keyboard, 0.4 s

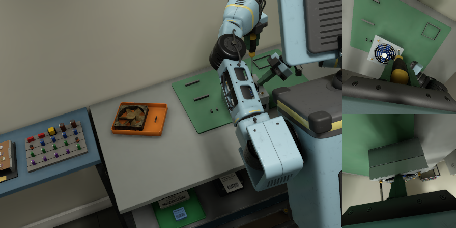R 233 1122 1232, -78 59 -20, 24 0 -97, 0. L 199 965 1285, 1 100 1, 88 -1 47, 31. Base. Camera 1235, -9 71 69, 99 13 0

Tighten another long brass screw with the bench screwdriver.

L> a2 s2 q51 x31
